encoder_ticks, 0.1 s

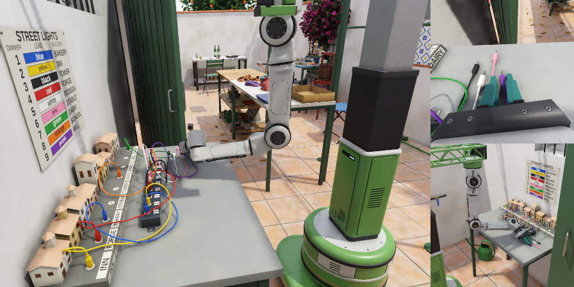R joints 27 -8 -10 87 -56 -57 -100, 670 -294 25, 22 -79 -57, -96 -27 -1, 21. Torso joints 591. Base. Camera 681 929 562, -12 -92 -38, -99 15 -3
2358,1955,1936,3043,1407,1400,906,21,591,0,0,2048

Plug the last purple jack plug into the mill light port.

2358,1958,1940,3029,1403,1410,914,21,591,0,0,2048
